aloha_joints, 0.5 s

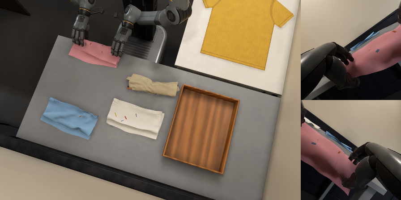R joints 17 49 -108 81 -71 -83 152, 319 -191 -3, 63 6 -77, 77 2 64, 51, tips 17 13 123, 27 80 125, 6 80 124, -16 80 121. L joints 23 20 -116 72 -52 -93 141, 320 9 -4, 64 -6 -77, -77 0 -64, 50, tips 17 -13 123, 27 -80 125, 6 -80 125, -16 -80 121. Torso joints 819. Base. Camera 762 348 1165, -19 -6 -98, -30 95 0
[0.407, 0.351, -2.032, 1.261, -0.914, -1.620, 2.462, 0.52, 0.017, -0.013, 0.123, 0.027, -0.080, 0.125, 0.006, -0.080, 0.125, -0.016, -0.080, 0.121, 0.294, 0.847, -1.881, 1.419, -1.234, -1.448, 2.654, 0.53, 0.017, 0.013, 0.123, 0.027, 0.080, 0.125, 0.006, 0.080, 0.124, -0.016, 0.080, 0.121, 0.819, 0.000, 0.000, 0.000]

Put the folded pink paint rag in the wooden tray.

[0.443, 0.392, -1.998, 1.336, -0.864, -1.553, 2.424, 0.52, 0.017, -0.013, 0.124, 0.026, -0.080, 0.125, 0.006, -0.080, 0.124, -0.015, -0.080, 0.121, 0.329, 0.885, -1.866, 1.480, -1.186, -1.365, 2.629, 0.52, 0.017, 0.013, 0.123, 0.027, 0.079, 0.125, 0.006, 0.080, 0.125, -0.016, 0.080, 0.121, 0.819, 0.000, 0.000, 0.000]
